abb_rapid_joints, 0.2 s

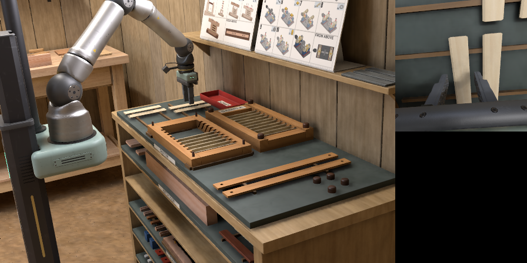R joints -25 42 -3 90 2 48 21, 572 224 69, 0 0 -100, 0 100 0, 44. Torso joints 480. Base. Camera -215 -1687 640, 37 87 -33, 91 -42 -8
MoveAbsJ [-24.8,42.4,-2.7,89.7,2.5,47.8,20.9], vmax, fine, tool0;
g_MoveTo 43.7;
Set_torso [479.7];
Set_base [0.0,0.0,0.0];

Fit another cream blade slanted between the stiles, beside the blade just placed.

MoveAbsJ [-24.6,44.0,-2.6,89.9,2.5,45.9,20.8], vmax, fine, tool0;
